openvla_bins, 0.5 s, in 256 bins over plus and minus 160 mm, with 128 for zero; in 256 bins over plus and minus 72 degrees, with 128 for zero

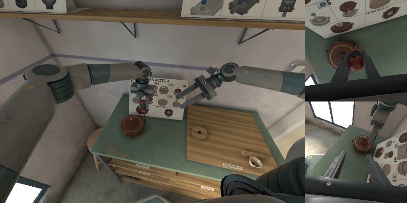R 148 0 621, -78 51 37, -13 -70 70, 60. L -55 33 737, -1 71 70, 96 19 -19, 33. Base. Camera 1588, 0 -71 -70

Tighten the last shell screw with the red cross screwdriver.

128 128 128 128 128 128 120 126 127 128 128 55 56 45 128 128 128
